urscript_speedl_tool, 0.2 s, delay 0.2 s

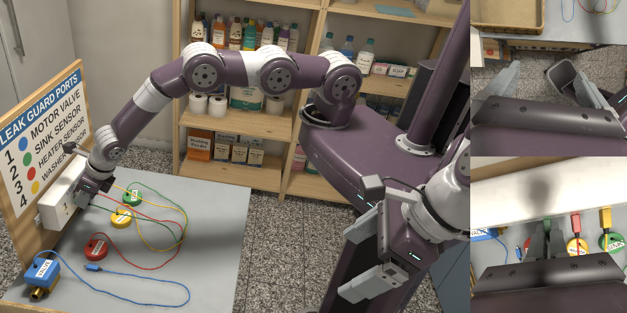R -332 707 737, -42 91 6, 13 0 99, 12. L 211 420 351, -40 90 18, 28 -6 96, 94. Base. Camera 832, 6 58 81, 100 -10 0

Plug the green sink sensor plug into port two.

speedl(in_tool([-0.002, 0.000, -0.003, 0.00, 0.00, 0.00]), a=5) # right
rq_move(169) # right
speedl(in_tool([-0.001, -0.001, 0.000, 0.00, 0.00, 0.00]), a=5) # left
rq_move(0) # left
set_base([0.000, 0.000, 0.00])
